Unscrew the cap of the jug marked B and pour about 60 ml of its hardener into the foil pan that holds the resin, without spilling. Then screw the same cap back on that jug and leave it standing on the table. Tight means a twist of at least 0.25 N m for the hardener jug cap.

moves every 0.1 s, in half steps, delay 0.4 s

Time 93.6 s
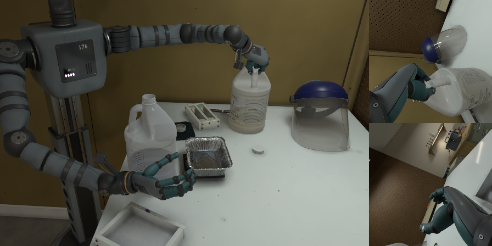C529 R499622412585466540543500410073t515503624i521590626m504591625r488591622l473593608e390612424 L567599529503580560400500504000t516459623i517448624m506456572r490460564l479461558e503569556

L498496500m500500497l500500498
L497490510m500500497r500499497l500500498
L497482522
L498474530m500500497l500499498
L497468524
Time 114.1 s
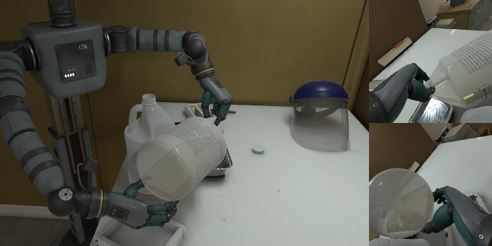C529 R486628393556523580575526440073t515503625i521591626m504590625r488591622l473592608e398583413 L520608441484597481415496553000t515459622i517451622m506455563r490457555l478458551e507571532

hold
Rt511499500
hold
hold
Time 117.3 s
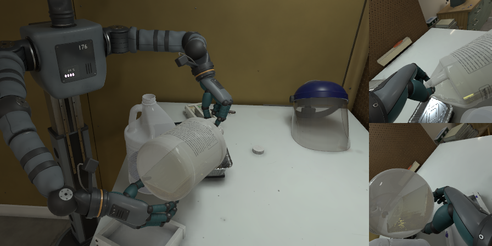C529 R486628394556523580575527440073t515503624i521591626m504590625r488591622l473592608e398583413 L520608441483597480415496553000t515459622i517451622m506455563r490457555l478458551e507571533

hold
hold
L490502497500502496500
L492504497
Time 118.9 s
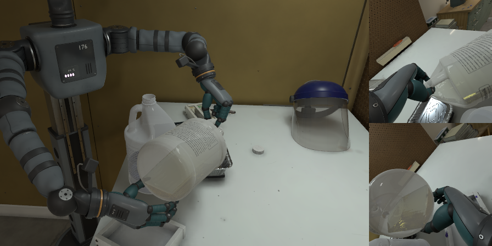C529 R486628393556523580575527440073t514503625i521591625m504590625r488591622l473592608e398583413 L520609442482596479415496553000t515459622i517451622m506455563r490457555l478458551e507571533

L490498497
L490500497500502496500
L492502497
L492500497500502496500
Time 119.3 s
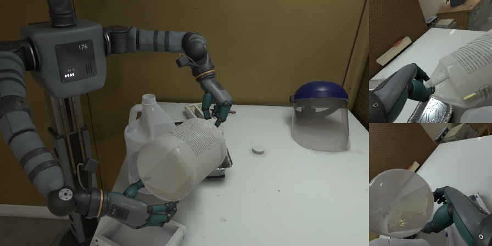C529 R486628393556523580575527440073t514503625i521591625m504590625r488591622l473592608e398583413 L520609441482596479415496553000t515459622i517451622m506455563r490457555l478458551e507571533

hold
hold
hold
hold
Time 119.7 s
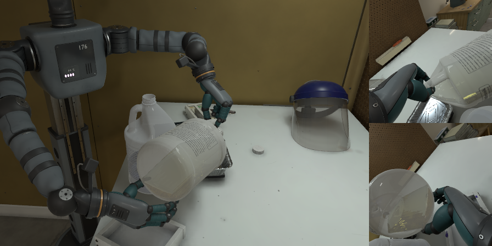C529 R486628394556523580575527440073t514503624i521591625m504590625r488591622l473592608e398583413 L520609442482596479416496553000t515459623i517451622m506455563r490457555l478458551e507572534

hold
Rt511501501
hold
hold
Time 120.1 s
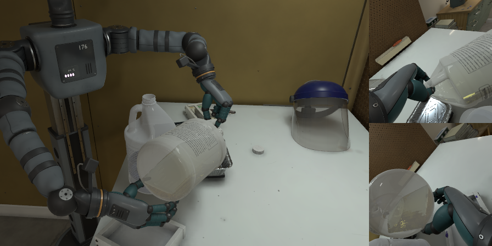C529 R486628394556523580575527440073t515503624i521591625m504590625r488591622l473592608e398583413 L520609442482596479416496553000t515459623i517451622m506455563r490457555l478458551e507572534

hold
Rt511500500
Ri500499500
hold
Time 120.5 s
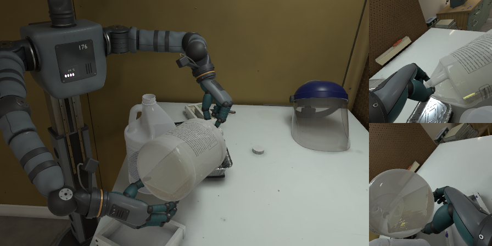C529 R486628393556523580575527440073t514503624i521591625m504590625r488591622l473592608e398583413 L520609442482596479416496553000t515459622i517451622m506455563r490457555l478458551e507572534

hold
hold
hold
hold
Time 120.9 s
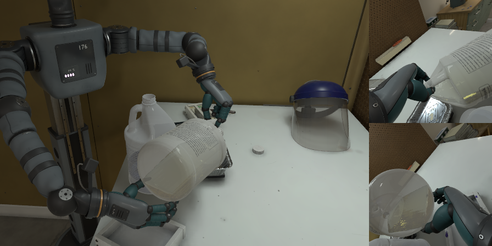C529 R486628393556523580575527440072t515503625i521591625m504590625r488591622l473592608e398583413 L520609442482596479416496553000t515459623i517451622m506455563r490457555l478458551e507572534

hold
hold
hold
Rt511499500
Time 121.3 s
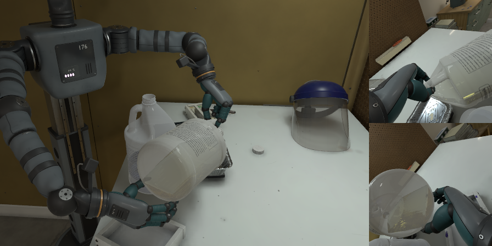C529 R486628393556523580575527440072t515503625i521591625m504590625r488591622l473592608e398583413 L520609442482596479416496553000t515459623i517451622m506455563r490457555l478458551e507572534

hold
hold
hold
hold
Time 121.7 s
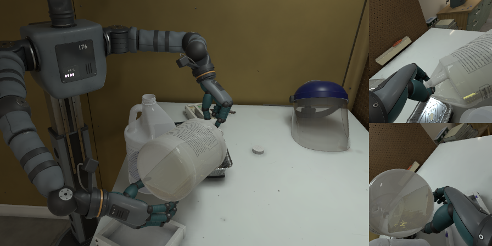C529 R486628393556523580575527440072t515503625i521591625m504590625r488591622l473592608e398583413 L520609442482596479416496553000t515459623i517451622m506455563r490457555l478458551e507572534

hold
hold
hold
hold
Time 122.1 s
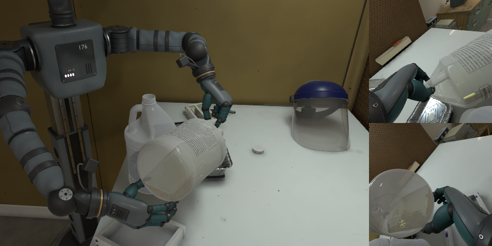C529 R486628393556523580575527440073t515503624i521591625m504590625r488591622l473592608e398583413 L520609442482596479416496553000t515459623i517451622m506455563r490457555l478458551e507572534

hold
hold
hold
hold
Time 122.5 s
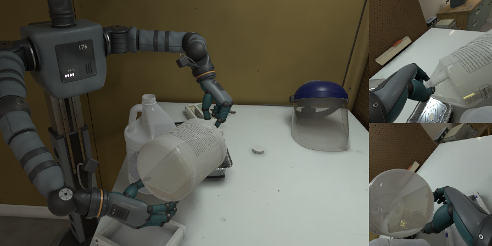C529 R486628393556523580575527440073t515503624i521591625m504590625r488591622l473592608e398583413 L520609442482596479416496553000t515459623i517451622m506455563r490457555l478458551e507572534

Ri499500500
hold
Rt511500499
Ri501500500
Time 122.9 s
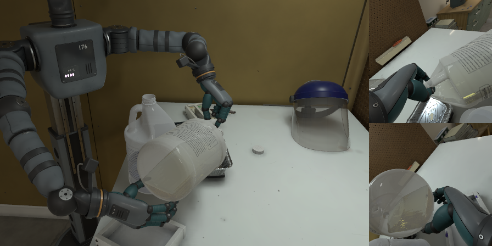C529 R486628393556523580575527440073t515503624i521591625m504590625r488591622l473592608e398583413 L520609442482596479416496553000t515459623i517451622m506455563r490457555l478458551e507572534

Ri501500500
hold
hold
hold
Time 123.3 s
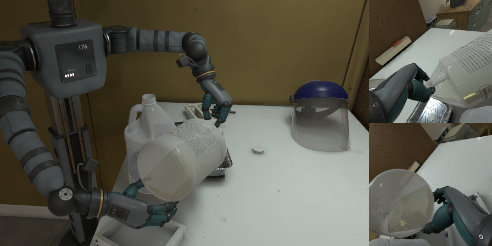C529 R486628393556523580575527440073t515503624i520591625m504590625r488591622l473592608e398583413 L520609442482596479416496553000t515459623i517451622m506455563r490457555l478458551e507572534

Rt510499501 Lt512461474
hold
hold
hold
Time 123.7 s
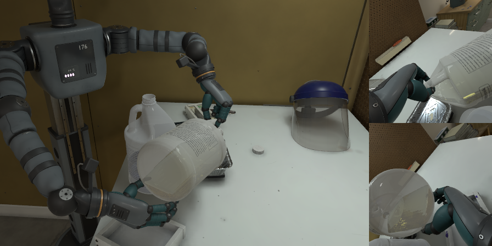C529 R486628394556523580575527440072t515503624i521591625m504590625r488591622l473592608e398583413 L520609442482596479416496553000t515459623i517451622m506455563r490457555l478458551e507572534

Ri500499500
hold
hold
hold
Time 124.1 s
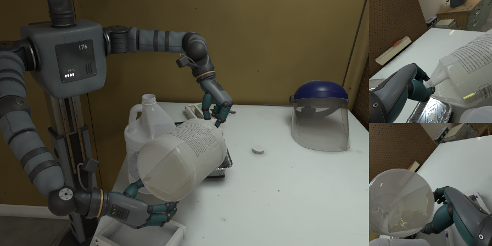C529 R486628394556523580575527440073t515502624i521591625m504590625r488591622l473592608e398583413 L520609442482596479416496553000t515459622i517451622m506455563r490457555l478458551e507572534

hold
hold
Rt511501500
hold
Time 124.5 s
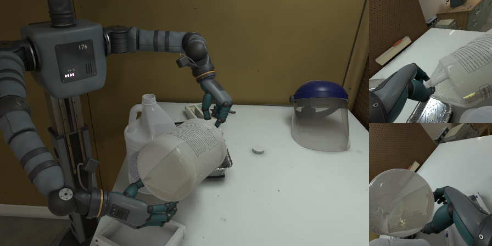C529 R486628394556523580575527440073t515502624i521591625m504590625r488591622l473592608e398583413 L520609442482596479415496553000t515459622i517451622m506455563r490457555l478458551e507572534

hold
hold
hold
hold
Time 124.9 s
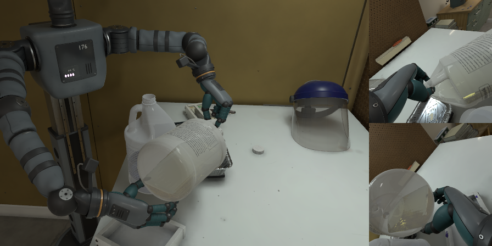C529 R486628394556523580575527440073t515503624i521591625m504590625r488591622l473592608e398583413 L520609442482596479415496553000t515459622i517451622m506455563r490457555l478458551e507572534

hold
hold
L492502497500502496500
L492504497
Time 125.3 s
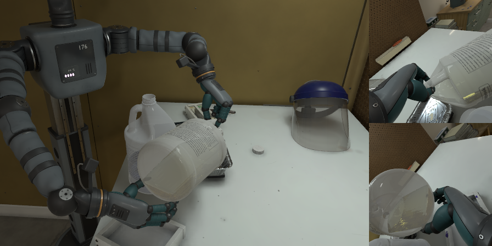C529 R486628394556523580575527440073t515503624i521591625m504590625r488591622l473592608e398583413 L520609442482596479415496553000t515459622i517451622m506455563r490457555l478458551e507572534

L492504499498502496500
L492504499
L492502497500502496500
hold
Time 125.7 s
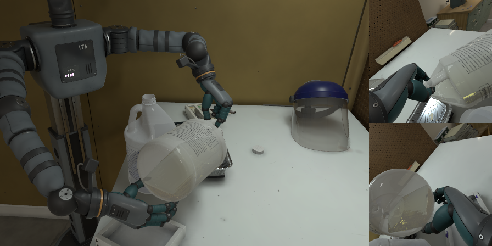C529 R486628394556523580575527440073t515503624i521591625m504590625r488591622l473592608e398583413 L520610442481596478415496553000t515459622i517451622m506455563r490457555l478458551e507572534

hold
hold
Rt510500500
hold
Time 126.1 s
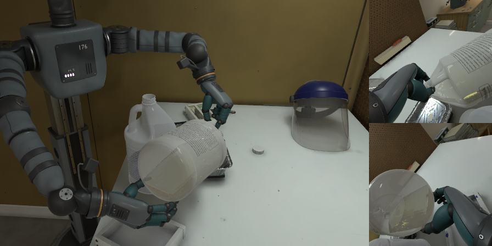C529 R486628394556523580575527440073t515503624i521591625m504590625r488591622l473592608e398583413 L520611442481595476415496553000t515459622i517451622m506455563r490457555l478458551e506573535

hold
hold
hold
hold
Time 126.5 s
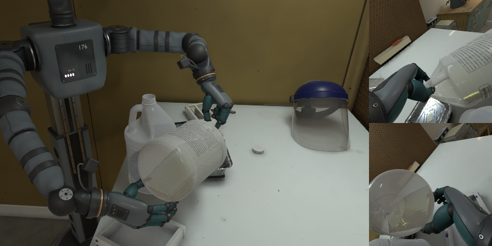C529 R486628394556523580575527440072t515503624i521591625m504590625r488591622l473592608e398583413 L520611442481595476415496553000t515459622i517451622m506455563r490457555l478458551e506573535

Ri501499500
Ri501499501
hold
hold
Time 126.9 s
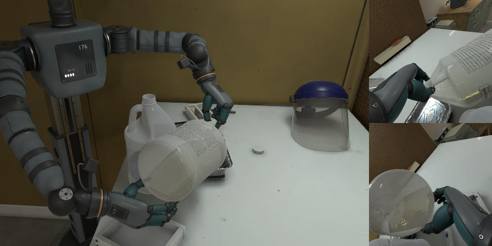C529 R486628394556523580575527440072t515503624i521591625m504590625r488591622l473592608e398583413 L520611442481595476415496553000t515459622i517451622m506455563r490457555l478458551e506573535

hold
hold
Ri500498500
hold
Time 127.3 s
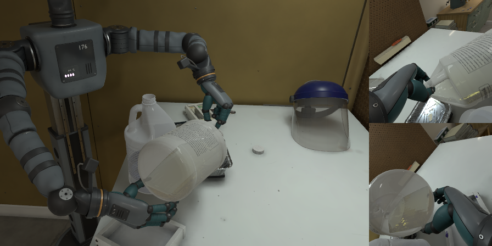C529 R486628393556523580575527440073t515503624i521591626m504590625r488591622l473592608e398583413 L520611442481595476415496553000t515459622i517451622m506455563r490457555l478458551e506573535

hold
hold
Ri500499499
hold
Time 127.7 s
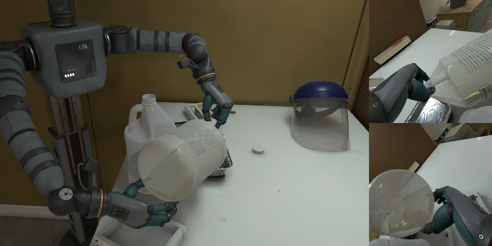C529 R486628393556523580575527440073t515503624i521591626m504590625r488591622l473592608e398583413 L520611442481595476415496553000t515459622i517451622m506455563r490457555l478458551e506573535

hold
hold
hold
Rt510500501
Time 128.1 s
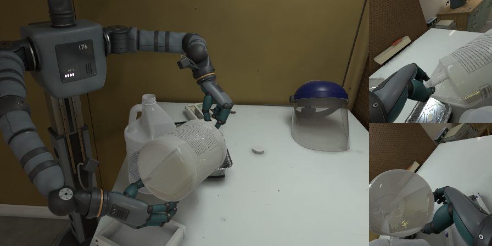C529 R486628393556523580575527440073t515503624i521590626m504590625r488591622l473592608e398583413 L520611442481595476415496553000t515459622i517451622m506455563r490457555l478458551e506573535

Ri500500501
hold
hold
Rt511501500
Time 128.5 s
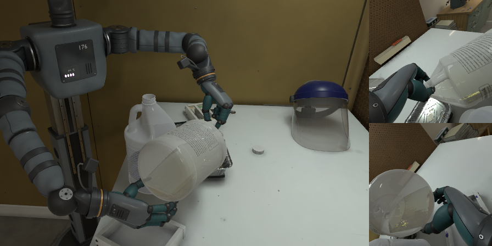C529 R486628394556523580575527440072t515503624i521590625m504590625r488591622l473592608e398583413 L520611442481595476415496553000t515459622i517451622m506455563r490457555l478458551e506573535

hold
hold
hold
hold
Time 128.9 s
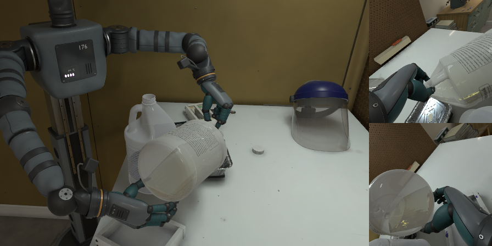C529 R486628393556523580575527440073t515502625i521591626m504590625r488591622l473592608e398583413 L520611442481595476415496553000t515459622i517451622m506455563r490457555l478458551e506573535

L491488493507502493500
Ri500498500 L489476491509502491500
L485472490511502489500
Rt510501499 L485476490511502489500
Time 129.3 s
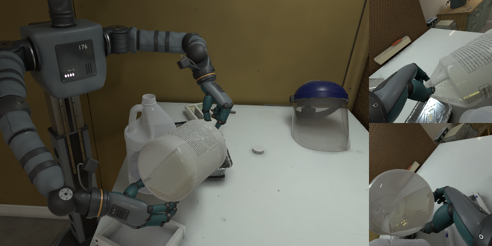C529 R486628393556523580575527440073t515503625i521591626m504590625r488591622l473592608e398583413 L520611442481595476415496553000t515459622i517451622m506455563r490457555l478458551e506573535

L489484493507502491500
L491492495
Rt509499500
hold
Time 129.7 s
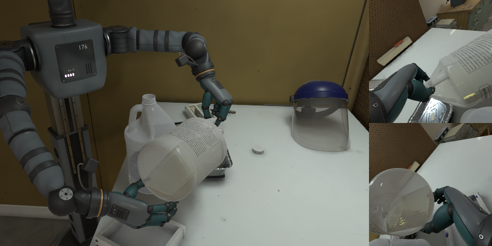C529 R486628394556523580575527440072t515503625i521590626m504590625r488591622l473592608e398583413 L520607441483597481415496553000t515459622i517451622m506455563r490457555l478458551e507571532

hold
Ri501500499
Ri501501499
hold
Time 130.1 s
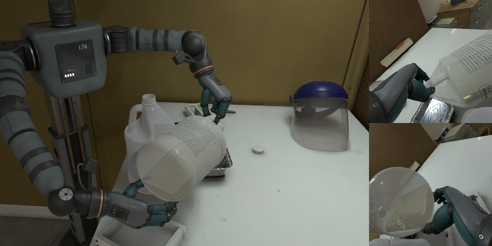C529 R486628394556523580575527440072t515504624i521590626m504590625r488591622l473592608e398583413 L520606441485598483415496553000t515459622i517451622m506455563r490457555l478458551e507570530

Ri500501500
hold
Rt509499501
hold
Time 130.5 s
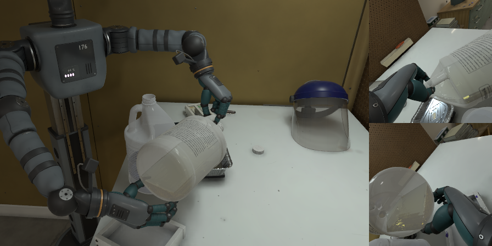C529 R486628394556523580575527440072t515503624i521590625m504590625r488591622l473592608e398583413 L520606441485598483415496553000t515459622i517451622m506455563r490457555l478458551e507570530

hold
Rt509500500
Ri500500501
hold
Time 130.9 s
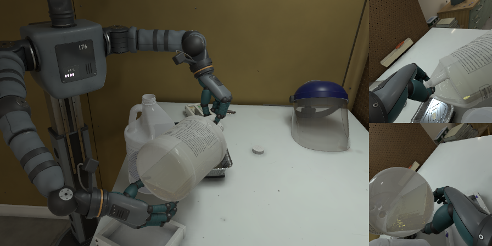C529 R486628394556523580575527440073t515503624i521591625m504590625r488591622l473592608e398583413 L520606441485598483415496553000t515459622i517451622m506455563r490457555l478458551e507570530

hold
hold
Rt509500500
hold
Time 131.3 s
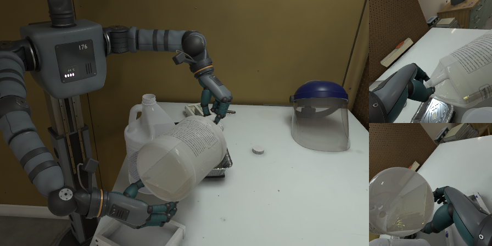C529 R486628394556523580575527440073t515503625i521591625m504590625r488591622l473592608e398583413 L520606441485598483415496553000t515459622i517451622m506455563r490457555l478458551e507570530

hold
Ri499499500
hold
Ri500498500
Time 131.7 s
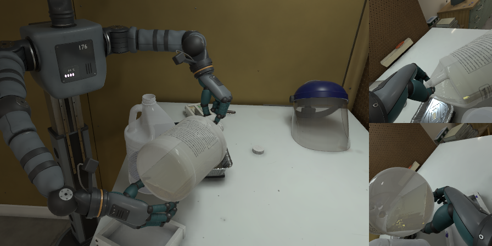C529 R486628394556523580575527440073t515503625i521591626m504590625r488591622l473592608e398583413 L520606441485598483415496553000t515459622i517451622m506455563r490457555l478458551e507570530

Rt509499500
Ri501499500
hold
hold
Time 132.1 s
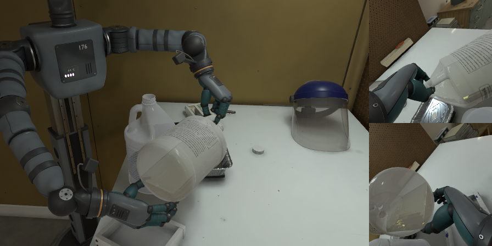C529 R486628394556523580575527440072t515503624i520591626m504590625r488591622l473592608e398583413 L520606441485598483415496553000t515459622i517451622m506455563r490457555l478458551e507570530

hold
hold
hold
hold
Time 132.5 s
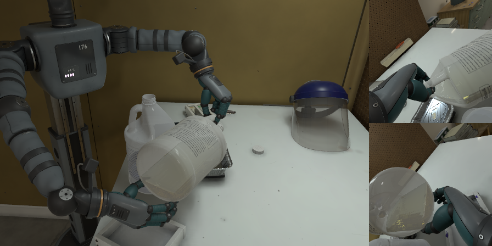C529 R486628394556523580575527440073t515503624i521590626m504590625r488591622l473592608e398583413 L520606441485598483415496553000t515459622i517451622m506455563r490457555l478458551e507570530

Ri500500499
hold
hold
Ri500501500
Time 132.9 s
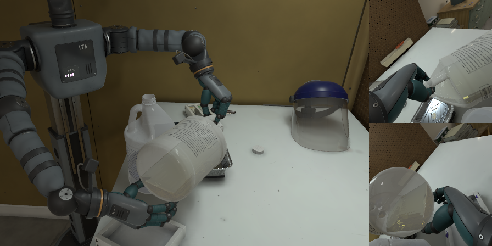C529 R486628394556523580575527440073t515503624i521590626m504590625r488591622l473592608e398583413 L520606441485598483415496553000t515459622i517451622m506455563r490457555l478458551e507570530

hold
hold
hold
hold
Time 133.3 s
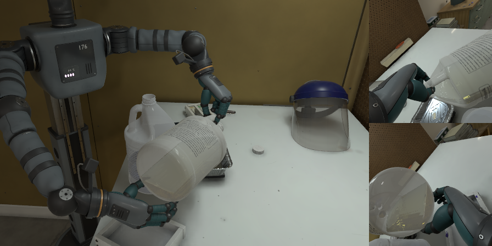C529 R486628394556523580575527440072t514503624i521590625m504590625r488591622l473592608e398583413 L520606441485598483415496553000t515459622i517451622m506455563r490457555l478458551e507570530

hold
hold
hold
hold
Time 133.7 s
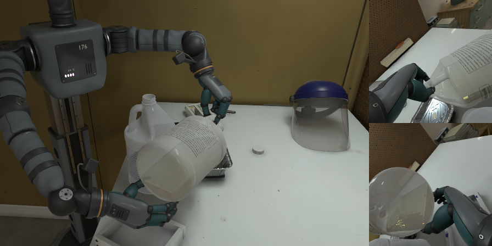C529 R486628394556523580575527440073t514503624i521591625m504590625r488591622l473592608e398583413 L520606441485598483415496553000t515459622i517451622m506455563r490457555l478458551e507570530

hold
hold
L492508499498502498500
L494516501496502500500
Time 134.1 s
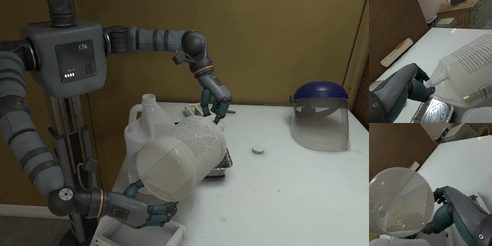C529 R486628394556523580575527440073t514503624i521591625m504590625r488591622l473592608e398583413 L520606441485598483415496553000t515459622i517451622m506455563r490457555l478458551e507570530

Rt510500500i500500501 L496518502494502499500
L496516502494502499500
Ri500499501 L494514501496502500500
L494512499496502500500
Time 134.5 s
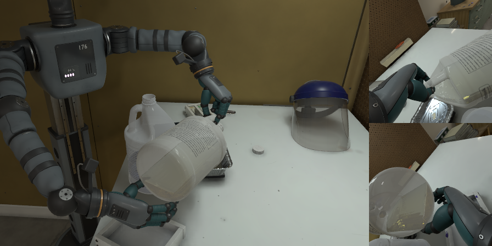C529 R486628393556523580575527440073t514503624i521591625m504590625r488591622l473592608e398583413 L520607441484597482415496553000t515459622i517451622m506455563r490457555l478458551e507571531

L494508499e500498498
Ri501498500 L492506499498502498500
hold
hold
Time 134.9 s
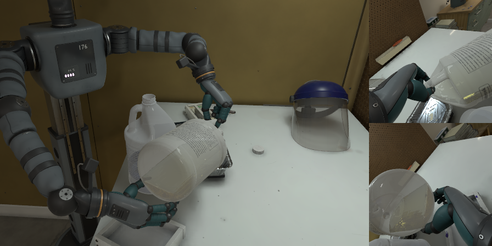C529 R486628394556523580575527440073t514503624i521592626m504590625r488591622l473592608e398583413 L520611442481596477415496553000t515459622i517451622m506455563r490457555l478458551e506573535

hold
hold
Ri500498500
hold
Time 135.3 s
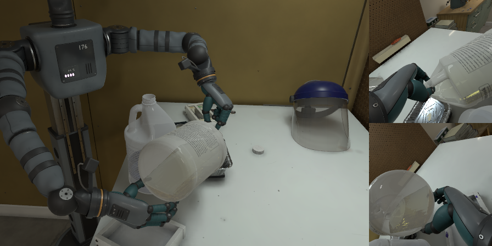C529 R486628394556523580575527439073t514503624i521591626m504590625r488591622l473592608e398583413 L520612442479595475415495553000t515459622i517451622m506455563r490457555l478458551e506573536

hold
hold
hold
hold
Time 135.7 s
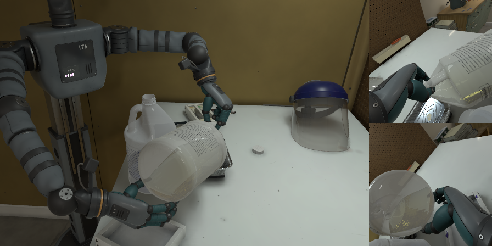C529 R486628393556523580575527439073t514503624i521591626m504590625r488591622l473592608e398583413 L520612442479595475415496553000t515459622i517451622m506455563r490457555l478458551e506573536

Ri501499500
hold
hold
hold
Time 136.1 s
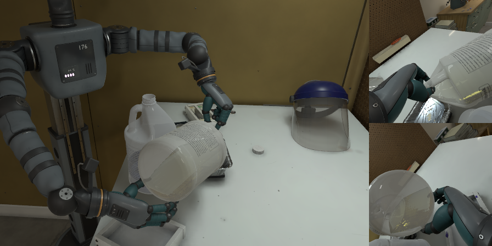C529 R486628393556523580575527439073t514503624i521590625m504590625r488591622l473592608e398583413 L520612442479595475415496553000t515459622i517451622m506455563r490457555l478458551e506573536

Rt511501500
hold
hold
Ri500499500
